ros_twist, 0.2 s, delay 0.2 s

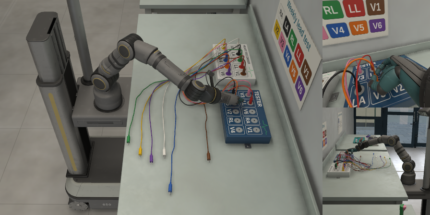R 620 -177 923, 46 65 -61, 83 -56 3, 0, tips 17 30 90, 16 46 89, 6 36 59. Base. Camera 332 -1189 1917, -1 69 -72, 100 1 -1

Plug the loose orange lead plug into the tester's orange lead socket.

twist: {linear: {x: 0.000, y: -0.001, z: -0.002}, angular: {x: 0.00, y: 0.00, z: 0.00}}
gripper: {position: 0.000}
thumb: {thumb_x: -0.002, thumb_y: 0.005, thumb_z: 0.002}
index: {index_x: 0.000, index_y: 0.000, index_z: 0.000}
middle: {middle_x: 0.000, middle_y: 0.000, middle_z: -0.012}
cmd_vel: {linear: {x: 0.000, y: 0.000}, angular: {z: 0.00}}
